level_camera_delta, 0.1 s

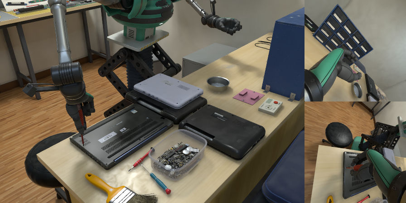R -229 494 678, 13 98 -16, -23 19 96, 10, tips 16 32 124, 24 58 125, 6 56 125, -10 43 56, -22 42 51. L 365 377 1314, -19 2 -98, -98 3 20, 42, tips 15 -18 124, 23 -75 126, 6 -75 125, -10 -40 66, -21 -39 60. Base. Camera 584, -1 51 86, 100 2 0

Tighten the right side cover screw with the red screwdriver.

R500502499500528500491t502516495i499491497m500496498r500500500l500500500 L500500499500500500501t500500500i500500500m500500500r500500500l500500500 B500500500
